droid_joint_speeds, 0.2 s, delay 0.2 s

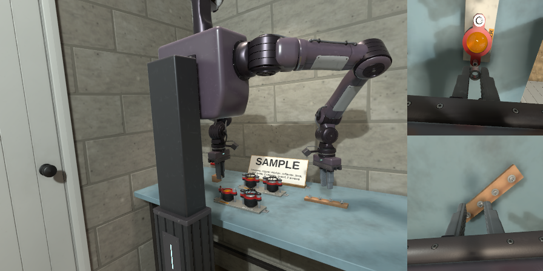R joints 84 54 -123 96 -52 -7 -11, 425 -300 92, 0 0 -100, 61 79 0, 27. L joints 65 36 -110 125 -72 -36 88, 239 107 121, 0 0 -100, -100 0 0, 16. Torso joints 884. Base. Camera -600 -560 439, 74 67 -11, 66 -75 -7

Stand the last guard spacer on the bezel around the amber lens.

[-0.10, -0.09, -0.05, -0.38, 0.12, 0.22, -0.40, 0.76, 0.00, 0.00, 0.00, 0.01, 0.00, 0.00, 0.00, 0.89, -0.001, 0.000, 0.000, 0.00]
